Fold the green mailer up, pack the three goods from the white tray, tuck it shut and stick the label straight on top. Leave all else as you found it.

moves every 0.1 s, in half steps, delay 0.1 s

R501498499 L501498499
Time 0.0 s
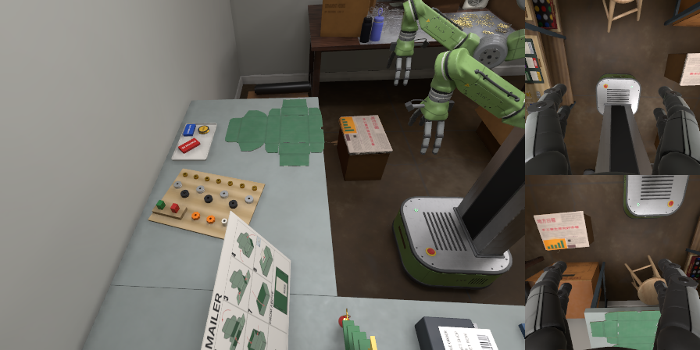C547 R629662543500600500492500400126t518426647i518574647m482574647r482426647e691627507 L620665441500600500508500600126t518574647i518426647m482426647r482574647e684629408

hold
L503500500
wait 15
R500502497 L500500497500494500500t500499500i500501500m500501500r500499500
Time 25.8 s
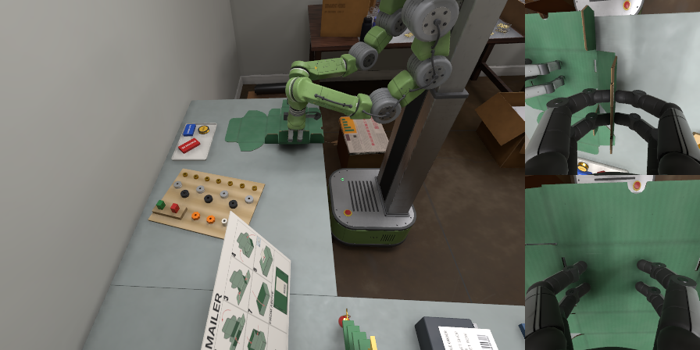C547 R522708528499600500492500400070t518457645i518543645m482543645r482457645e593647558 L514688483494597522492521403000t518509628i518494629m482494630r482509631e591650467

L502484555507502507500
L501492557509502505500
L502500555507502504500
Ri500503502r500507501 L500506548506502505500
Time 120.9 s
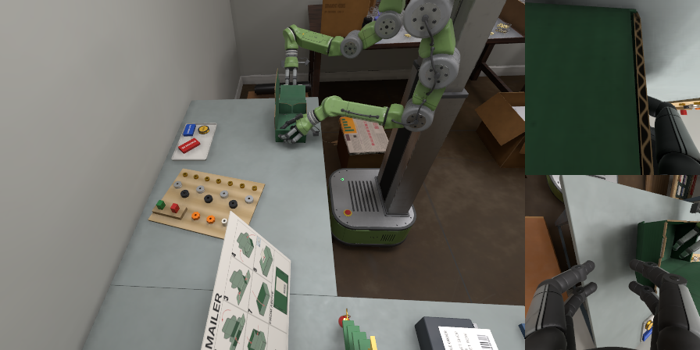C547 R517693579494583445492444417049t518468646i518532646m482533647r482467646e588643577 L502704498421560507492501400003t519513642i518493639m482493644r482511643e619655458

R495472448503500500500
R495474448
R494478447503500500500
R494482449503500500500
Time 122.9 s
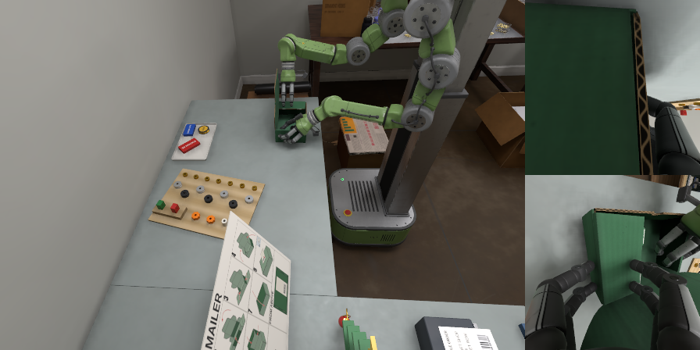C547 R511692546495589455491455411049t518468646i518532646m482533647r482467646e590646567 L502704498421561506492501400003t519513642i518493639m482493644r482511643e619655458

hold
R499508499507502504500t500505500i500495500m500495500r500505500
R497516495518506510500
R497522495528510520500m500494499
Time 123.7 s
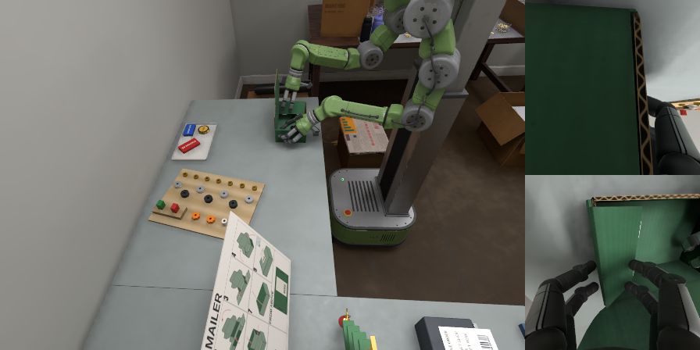C547 R509698546464592485491480402047t518469647i518532646m482525647r482470646e607651565 L502704498421560506492501400003t519513642i518493639m482493644r482511643e619655458

R499510501525508547500m500495500 Lt499483491i501521486m501537472r501463474
R500508503522506544500m500495500 Li501521486m501537472r501463474
R500508503519504541500i500500501m500495500 Li501521486m501537472r501463474
R500506503518502534500m500495500 Lt500483491i501521486m501537472r501463474
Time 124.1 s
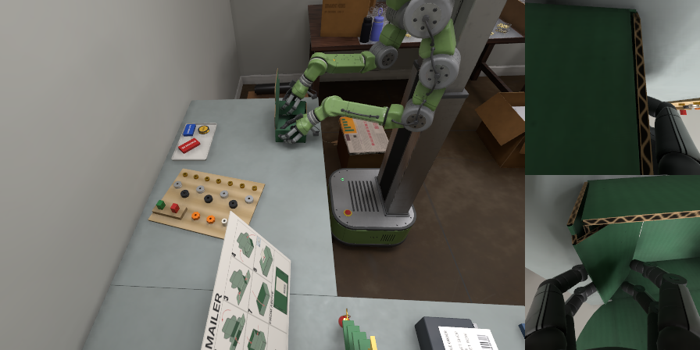C547 R508699547437578502490494401048t518469647i518533646m482520647r482469646e621653568 L502704498420560506492501400003t518513642i518493639m482493644r482511643e619655458

R500506503514500523500m500495500 Li501521486m501537472r501463474
R500506506509500514500i500499500m500495500 Li501521486m501537472r501463474
R499504507m500495500 Li501521486m501537472r501463474
R499504507m500495500 Li501521486m501537472r501463474
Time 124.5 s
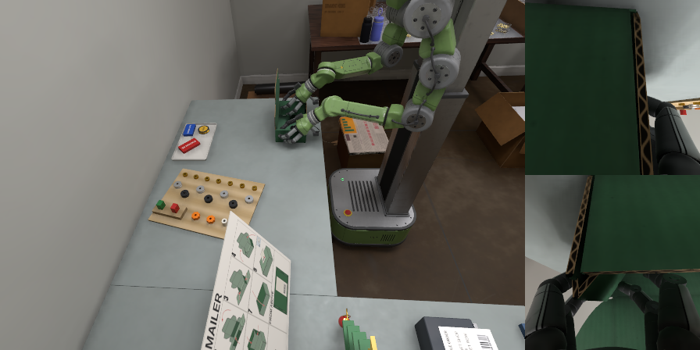C547 R508700548428569507490500400049t518469647i518534647m482515647r482469646e625653570 L502704498420560506492501400003t518513642i518493639m482493644r482511643e619655458

R499504507t500507499i500488498m500489496r500510498 Li501521486m501537472r501463474
R499506507t500521493i500468489m500471484r500530490 Li501521486m501537472r501463474
R499508504t500533486i500453477m500456469r500545478 Li501522486m501537472r501463474
R499510504500502503500t500529486i500456476m500456467r500540478 Li501522486m501538472r501464475
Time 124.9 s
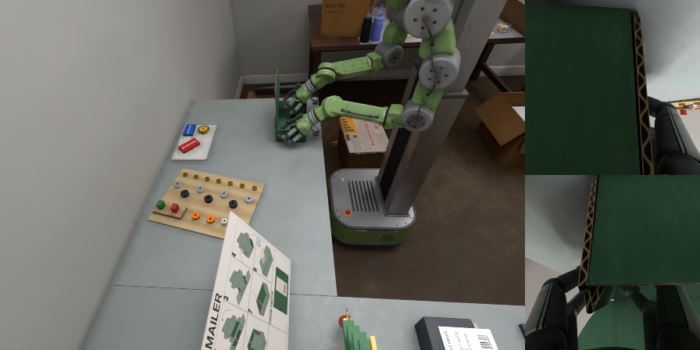C547 R508701549428569507491500400018t518484642i518518643m482509645r482484642e625653570 L502704499420560507492501400003t518512642i518493639m482492644r482511643e619655458

R500510506t500520490i500466481m500460470r500534481 Li501522486m501538472r501464475
R503512503500500503500i500472484r500531482 Li501522486m501538472r501464475
R503516503500500503500t500517492m500461470 Li501522486m501538472r501464475
R504522504500500506500 Li501522486m501538472r501464475
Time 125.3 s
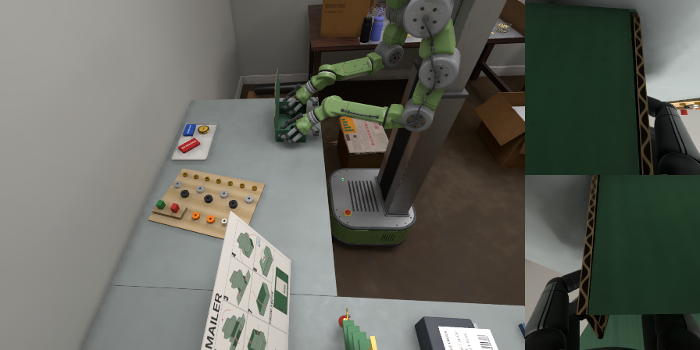C547 R508702549426567507491501400011t518487641i518514642m482508644r482487641e626653571 L502704499421560507492501400003t518512642i518493639m482492644r482511643e619655458

R504526504500502506500i500473485 Li501522486r501464475
R507528504500502506500 Li501522486r501464475
R507528504499502507500i500475487m500461469r500530483 Li501522486r501463475
R509530505499502507500i500473485m500462471 Li501522486r501463475
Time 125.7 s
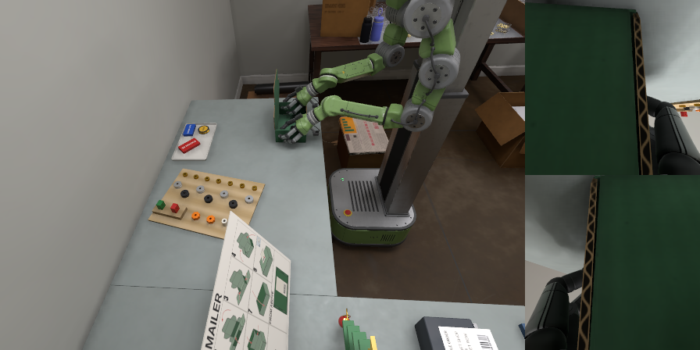C547 R508703549422562508491501400007t518487640i518510640m482507644r482487641e628653571 L503704499422562506492501400003t518512642i518493639m482492644r482511643e619655459

R510532504499502507500 Li501522486
R510536504499500507500 Lm501538471r501463474
hold
R510536506500502506500
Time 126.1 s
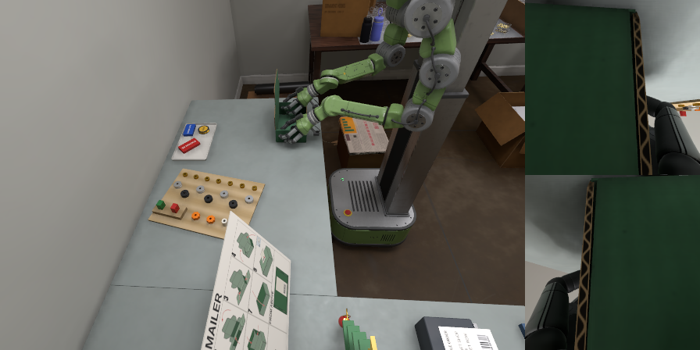C547 R508703549421561507491501400005t518487641i518508640m482506644r482487641e628653572 L503704498421562506493501400003t518512642i518493639m482493644r482511643e619655459

hold
R510534506
Ri500479487r500530483
hold
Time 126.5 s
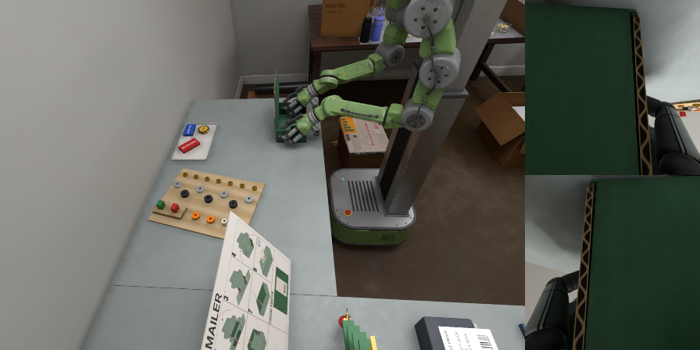C547 R508703549422562508491501400003t518487641i518506639m482505644r482487641e627653571 L503704498422562506493501400003t518512642i518493639m482492644r482511643e619655459

Rt501516493i500481488m500466473r500528484 Lt500485492i501520488m501536474r501465476
R510536506499502510500t501510496i500488493m500472480r500521490 Lt500490496i501513493m501530481r501471483
R510538506t501506499i500494497m500477485r500516494 Lt500494498i501508496m501525485r501476487
R512542508499500510500t501503500i500498499m500481488r500512496 Lt500497499i501504498m501521488r501480490
R510546509501500511500t500503500i500501500m500483490r500510497 Lt500498499i501503499m501519490r501482491
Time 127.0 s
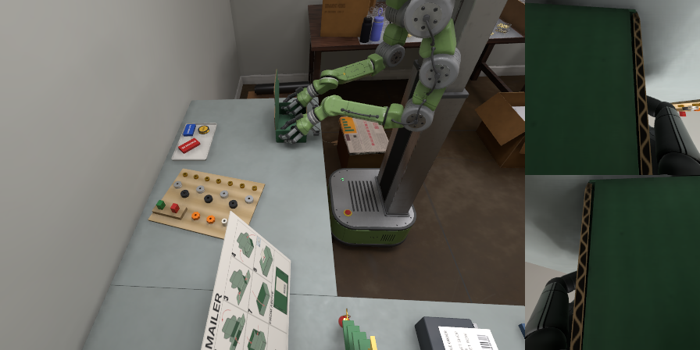C547 R508704549422562508490500400005t518485642i518506639m482505644r482486642e627653571 L503704498421562506493501400005t519513643i518493639m482492644r482512643e619655459

Rt500503499i500503501m500486491r500509497 Lt500499499i501501499m501517491r501483492
Rt500503499i500504502m500487492r500508498 Lt499500500i501500500m501516492r501484493
Ri500505502m500488493r500508498 Lt499501500i501500500m501515492r501485493
Rt500503499m500489494r500508498 Li501499500m501514493r501486494
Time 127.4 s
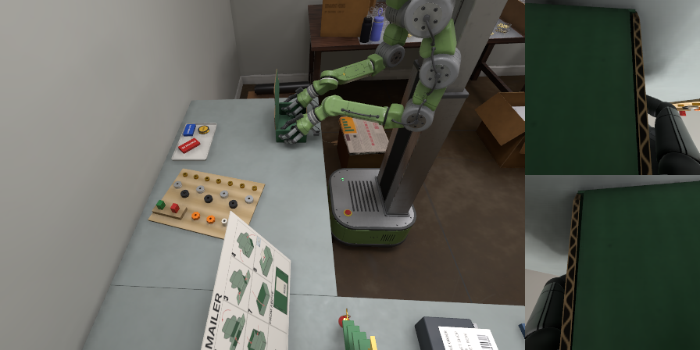C547 R508705548422562506489496401011t518481643i518508641m482504643r482483643e627653571 L503704498421561506493500400007t518514643i518491640m482492644r482512644e619655458

Rm500490494r500507498 Lt500501500i501499500m501513493r501487494
Rm500490495 Lt501499499i500496502m500514493r500488495
Ri500502500m500491495
R508526512512498511500t501504499 L497506495501498508500m500513493
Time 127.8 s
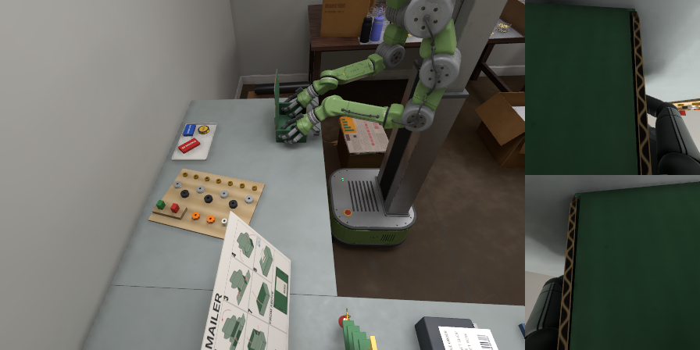C547 R508705548422562506489495401015t518480644i518511641m482504643r482483643e627653571 L503704498421561506493500400010t518515643i518488641m482492644r482512644e619655458

R505514510510498506500r500507498 L498504496500498506500
R502504507509498505500i500501501 L500502497500500503500
R503496503500502506500t500503499m500492496 L501498499500500503500
R500488500 L501492499r500489495
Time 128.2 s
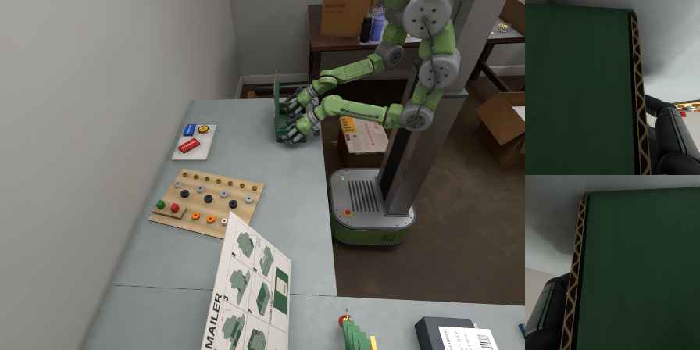C547 R508705548424564507490499401015t519482644i518513642m482504643r482482643e627654572 L503704498422563506493501400011t519514642i518487642m482491644r482512644e619655458

R497484500 L499488499t500500501
R496482502m500491495 L494484500t500504502i500494502m500509497r500494498
R494480500 L494482500t500508503i500488503m500503499r500499500
R494486500 L496486499t500507502i500490503m500504499
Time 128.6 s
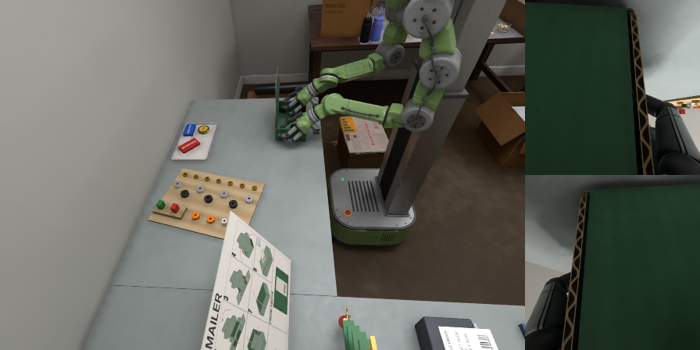C547 R507701548422562507490499401015t518482644i518513642m482504643r482483643e628653572 L502701498421561506493501400019t519518644i518483643m482491645r482513644e619654458

Lt500502500i500496501m500506497r500496498
Lt500498499i500503499m500508496r500493497
Rt500502500 Lt500496498i500506498m500510495r500492496
Lt500495498i500507498m500512494r500490496
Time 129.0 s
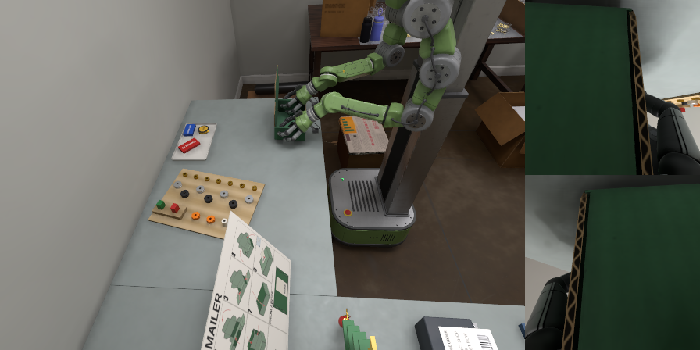C547 R507700548422562507490499401015t518482644i518513642m482504643r482483643e627653571 L502700498421561506493501400023t519519644i518481644m482491644r482512644e619654458

Rm500490495 Lt500495499i500507498m500514494r500488496
Li500504499r500489496
R504502501r500506498 Lt500499500
hold
